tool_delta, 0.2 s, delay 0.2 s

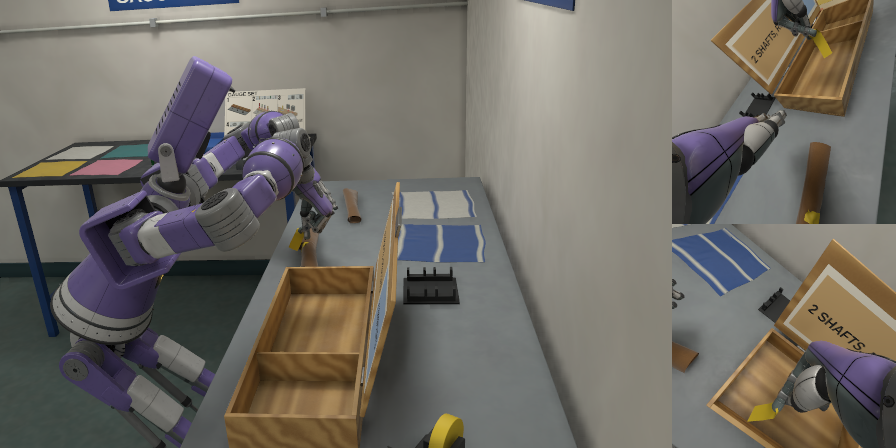R -108 555 1357, -42 91 2, 90 42 -5, 0, tips 7 54 120, 20 33 118, 6 47 63, -10 43 55. L -134 585 1648, -15 98 14, -71 -21 68, 30, tips 55 -104 74, 27 -143 97, 5 -153 102, -18 -145 97. Base. Camera 1628, -2 37 93, 100 6 0

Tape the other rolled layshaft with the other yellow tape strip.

R500500500t511521490i503486490m500498500 L500500500t500500500i500500500m500500500 B492572503
